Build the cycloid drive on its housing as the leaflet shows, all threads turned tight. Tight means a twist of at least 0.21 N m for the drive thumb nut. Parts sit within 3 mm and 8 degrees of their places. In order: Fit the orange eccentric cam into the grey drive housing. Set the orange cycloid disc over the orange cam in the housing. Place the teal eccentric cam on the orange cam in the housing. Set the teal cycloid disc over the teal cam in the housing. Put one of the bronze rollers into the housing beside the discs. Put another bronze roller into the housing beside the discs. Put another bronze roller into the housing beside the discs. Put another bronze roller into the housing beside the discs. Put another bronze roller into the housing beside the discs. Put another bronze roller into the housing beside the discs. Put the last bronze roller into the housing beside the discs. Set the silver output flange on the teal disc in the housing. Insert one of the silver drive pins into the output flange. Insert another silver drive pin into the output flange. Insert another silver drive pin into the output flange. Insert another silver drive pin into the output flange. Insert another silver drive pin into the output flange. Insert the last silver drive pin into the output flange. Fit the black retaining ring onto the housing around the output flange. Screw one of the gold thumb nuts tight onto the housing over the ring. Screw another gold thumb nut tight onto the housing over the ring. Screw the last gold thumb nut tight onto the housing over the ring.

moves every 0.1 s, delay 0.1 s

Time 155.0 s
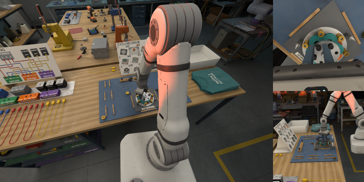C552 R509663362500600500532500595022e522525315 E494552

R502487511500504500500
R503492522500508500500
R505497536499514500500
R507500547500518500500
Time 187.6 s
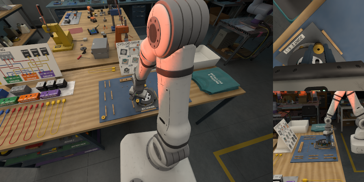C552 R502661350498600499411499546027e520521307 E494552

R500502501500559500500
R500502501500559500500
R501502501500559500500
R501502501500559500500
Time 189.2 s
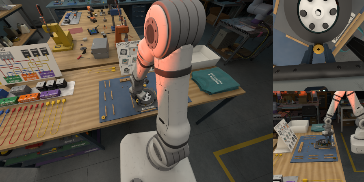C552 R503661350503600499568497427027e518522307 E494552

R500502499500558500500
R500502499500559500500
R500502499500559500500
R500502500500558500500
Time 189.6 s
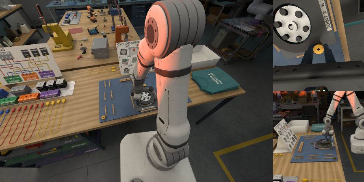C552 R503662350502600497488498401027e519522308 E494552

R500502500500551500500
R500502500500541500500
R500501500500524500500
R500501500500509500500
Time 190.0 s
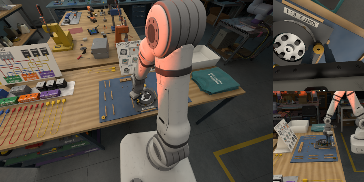C552 R503662350500600497424498435027e519522308 E494552

hold
hold
R500502500500500500510
R500502500500500500508
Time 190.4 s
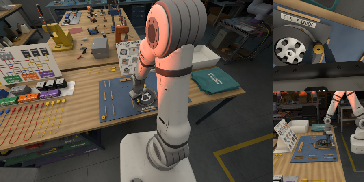C552 R503662350500600497419498442027e519522308 E494552

hold
R500500500500499500500
R500499500500497500500
R500499500500484500500
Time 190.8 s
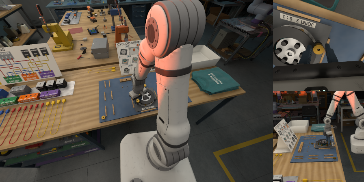C552 R503662350500600497419498442035e519522308 E494552

R500500500500469500500
R500500500500456500500
R500500500500448500500
R500500500500445500500
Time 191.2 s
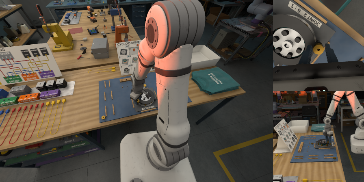C552 R503662350501600497448498414035e519522308 E494552

R500500500500444500500
R500500500500444500500
R500500501500444500500
R500500501500445500500
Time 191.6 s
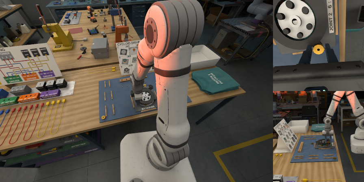C552 R503662350503600498528497404035e518522308 E494552

R501500500500445500500
R501499500500444500500
R500499500500444500500
R500500500500444500500
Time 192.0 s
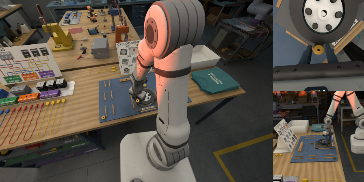C552 R503662350503600500589498455035e518522307 E494552

R500501500500444500500
R500500500500444500500
R499500500500444499500
R499500500500444499500
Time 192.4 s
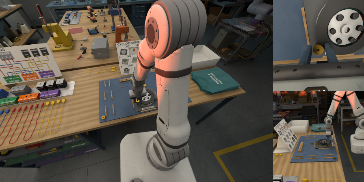C552 R503662350501600502594498535035e519522307 E494552

R500500500500444500500
R500499500500445500500
R500499500500444500500
R499500500500444500500
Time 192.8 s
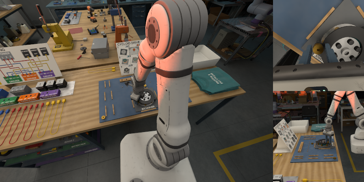C552 R502662350500600502538498593035e519521307 E494552

R500500500500444500500
R500500499500444500500
R500500499500445500500
R500500499500451500500
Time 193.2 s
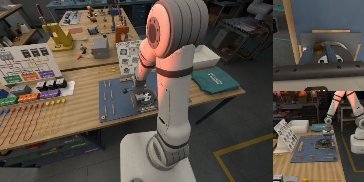C552 R502662350498600500457499590035e519522307 E494552

R500500500500461500500
R500500500500477500500
hold
hold
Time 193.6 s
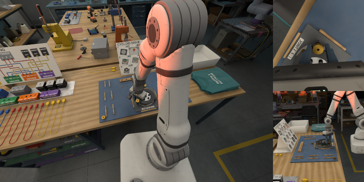C552 R502662350498600499415499553035e519522308 E494552

hold
R500500500500500500465
hold
hold
hold
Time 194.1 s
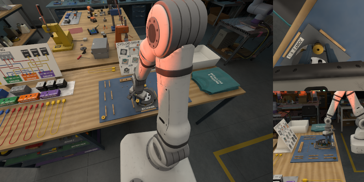C552 R502662350498600499415499552031e519522308 E494552

hold
hold
R500499500501509500500
R500499500501524500500
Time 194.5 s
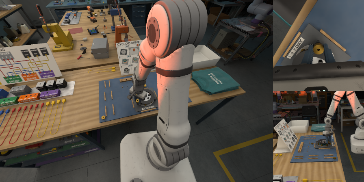C552 R502662350498600499416499554026e519522308 E494552

R499499500500538501500
R499499500500548501500
R499499500500553501500
R500499501500556501500
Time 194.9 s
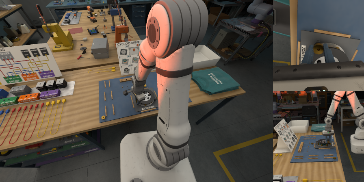C552 R502662350499600500460499592025e519522307 E494552

R500499501500556500500
R500499501500556500500
R500499501501556500500
R500499501501556500500
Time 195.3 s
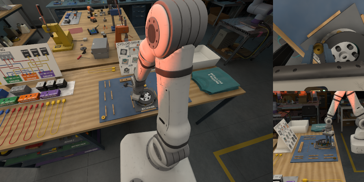C552 R503662350500600501540499592025e519522307 E494552

R500499501501556500500
R500499501501556500500
R500499501501556500500
R500499501501556500500
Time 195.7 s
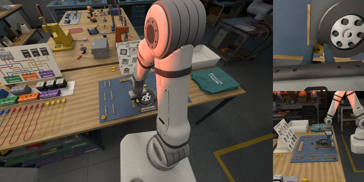C552 R503662350502600501595498533025e519522307 E494552

R500499500501556500500
R500499500500556500500
R500499500500556500500
R500499500500556500500
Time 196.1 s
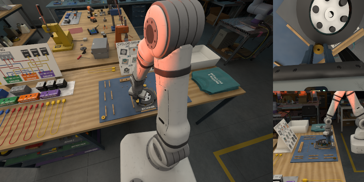C552 R503662350503600500588497453025e518522308 E494552

R500499500500556500500
R500499500500556500500
R500499500500556500500
R500499500500556500500
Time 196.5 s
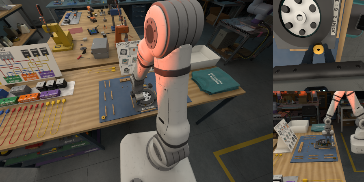C552 R503662350502600498525497403025e518522308 E494552

R500499500500556500500
R500499500500556500500
R500499500500552500500
R500499500500545500500
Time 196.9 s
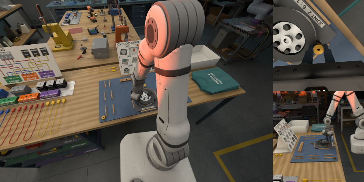C552 R503662350500600497446498416025e519522309 E494552

R500499500500531500500
R500499500500515500500
hold
hold
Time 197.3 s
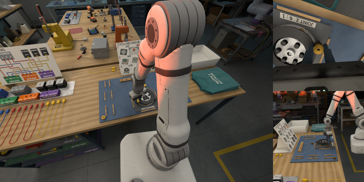C552 R503662350500600497419498442025e519522309 E494552

hold
hold
R500498500
hold
hold
R500498500500500500510
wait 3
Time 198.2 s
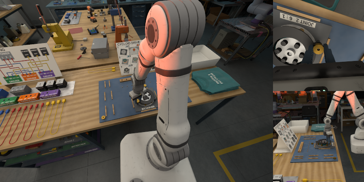C552 R503662350500600497419498442030e519522308 E494552

R500500500500491500500
R500500500500477500500
R500500499500462500500
R500500499500452500500
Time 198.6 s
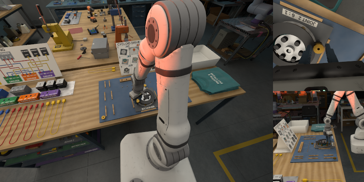C552 R503662350500600497429498430035e519522308 E494552

R501500500500446500500
R501500500500445500500
R500499500500445500500
R500499500500444499500
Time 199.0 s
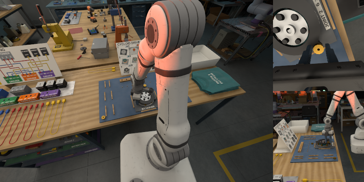C552 R503662350502600497496498400035e519522308 E494552

R500500500500444499500
R500500500500445500500
R500500500500445500500
R501500500500444500500
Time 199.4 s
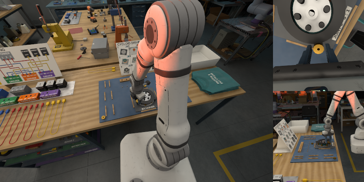C552 R503662350503600499571497430035e518522307 E494552

R500500500500444500500
R500500500500445500500
R500500500500445500500
R500499500500444500500
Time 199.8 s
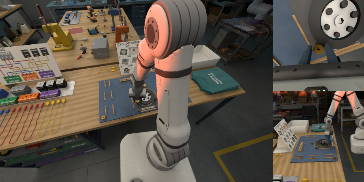C552 R503662350502600502600498504035e519522307 E494552

R500499500500444499500
R500500500500444499500
R499500500500444500500
R500500500500445500500
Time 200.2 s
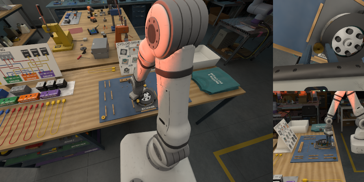C552 R503662350501600502565498576035e519521307 E494552

R500500500500445500500
R500500500500444500500
R500499500500444500500
R500499500500444500500
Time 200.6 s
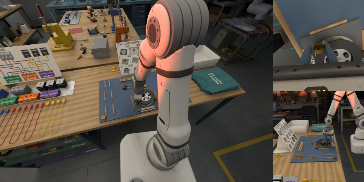C552 R503662350499600501489499599035e520521307 E494552

R500500500500444500500
R500500500500444500500
R500500499500448500500
R500500499500456500500
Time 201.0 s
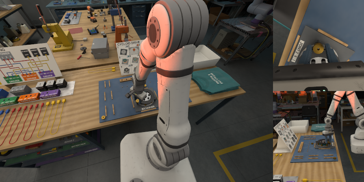C552 R502662350498600499419499559035e520522307 E494552

R500500499500469500500
R500500500500485500500
hold
hold
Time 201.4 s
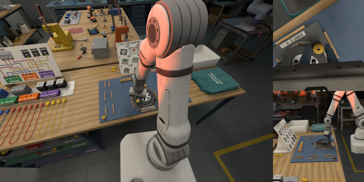C552 R502662350498600498401499516035e520522308 E494552

hold
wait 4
R500501499500500500465
hold
R500500500
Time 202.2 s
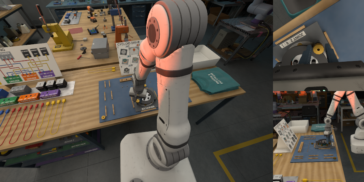C552 R502662349498600498401499516035e519522308 E494552

hold
hold
hold
R500499500500508500500
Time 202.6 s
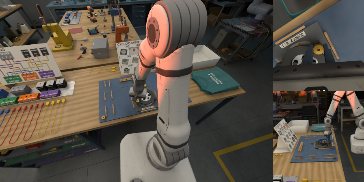C552 R502662350498600498401499516025e519522308 E494552

R500499500500523500500
R500499501500538501500
R500499501500549500500
R500499501501554500500
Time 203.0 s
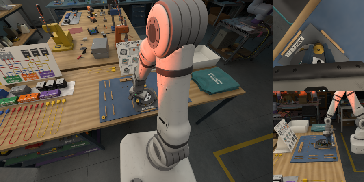C552 R503662350498600499416499554025e520522308 E494552

R501499501501555500500
R501499500500555500500
R501499500500556500500
R501499500500556500500
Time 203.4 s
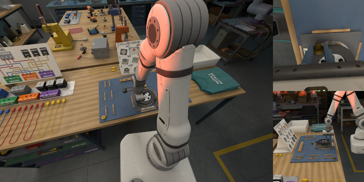C552 R502662350498600501481499598025e520521307 E494552

R501499500500556500500
R501499500500555500500
R501499500500555500500
R501499499500556500500
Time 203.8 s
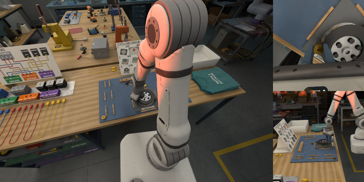C552 R502662350500600502559498581025e519521307 E494552

R501499499500556500500
R501499499500556500500
R501499499500556500500
R501499499500556500500
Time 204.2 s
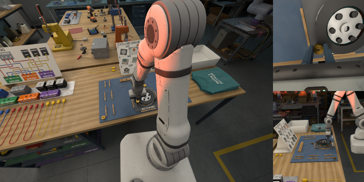C552 R503662350502600501599498511025e519522307 E494552

R501499499500555500500
R500499498500555500500
R500499498500556500500
R500499498500556500500
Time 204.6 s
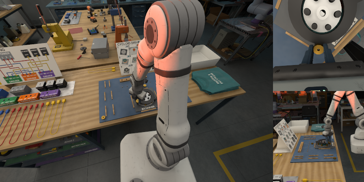C552 R503662350503600500576497435025e518522307 E494552

R500499499500556500500
R500499499500556500500
R499499499500556500500
R499499499500555500500
